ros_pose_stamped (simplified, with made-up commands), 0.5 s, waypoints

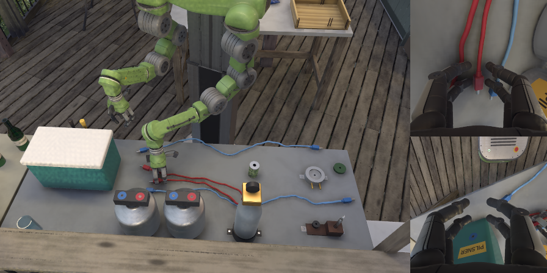R 393 -233 948, 0 0 -100, 0 100 0, 30, tips 18 -23 147, 18 22 147, -18 22 147, -18 -22 147. L 528 36 820, 27 18 -94, 78 53 33, 24, tips 18 20 146, 18 -21 146, -18 -20 146, -18 20 146. Base. Camera 1093 540 2033, -56 -28 -78, -44 90 -1
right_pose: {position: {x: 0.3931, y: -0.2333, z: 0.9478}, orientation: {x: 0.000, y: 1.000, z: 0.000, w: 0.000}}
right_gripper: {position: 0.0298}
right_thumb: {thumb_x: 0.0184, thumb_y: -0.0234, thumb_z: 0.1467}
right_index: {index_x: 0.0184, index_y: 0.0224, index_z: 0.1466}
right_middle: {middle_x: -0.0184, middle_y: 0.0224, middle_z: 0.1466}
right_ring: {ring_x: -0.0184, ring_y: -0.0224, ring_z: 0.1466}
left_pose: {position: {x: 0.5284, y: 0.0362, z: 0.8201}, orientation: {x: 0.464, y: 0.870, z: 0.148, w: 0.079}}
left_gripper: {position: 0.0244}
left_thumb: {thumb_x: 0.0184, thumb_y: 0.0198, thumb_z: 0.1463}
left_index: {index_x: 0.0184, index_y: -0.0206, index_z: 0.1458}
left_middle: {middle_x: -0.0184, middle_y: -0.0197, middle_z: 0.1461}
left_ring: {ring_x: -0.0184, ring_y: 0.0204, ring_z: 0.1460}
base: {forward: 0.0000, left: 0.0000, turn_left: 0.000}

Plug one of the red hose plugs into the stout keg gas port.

right_pose: {position: {x: 0.3954, y: -0.2331, z: 0.9470}, orientation: {x: 0.000, y: 1.000, z: 0.000, w: 0.000}}
right_gripper: {position: 0.0301}
right_thumb: {thumb_x: 0.0184, thumb_y: -0.0234, thumb_z: 0.1468}
right_index: {index_x: 0.0184, index_y: 0.0231, index_z: 0.1471}
right_middle: {middle_x: -0.0184, middle_y: 0.0231, middle_z: 0.1471}
right_ring: {ring_x: -0.0184, ring_y: -0.0231, ring_z: 0.1471}
left_pose: {position: {x: 0.5298, y: 0.0386, z: 0.8133}, orientation: {x: 0.464, y: 0.869, z: 0.153, w: 0.083}}
left_gripper: {position: 0.0000}
left_thumb: {thumb_x: 0.0184, thumb_y: 0.0133, thumb_z: 0.1455}
left_index: {index_x: 0.0184, index_y: -0.0111, index_z: 0.1444}
left_middle: {middle_x: -0.0184, middle_y: -0.0115, middle_z: 0.1441}
left_ring: {ring_x: -0.0184, ring_y: 0.0115, ring_z: 0.1440}
base: {forward: 0.0000, left: 0.0001, turn_left: 0.000}
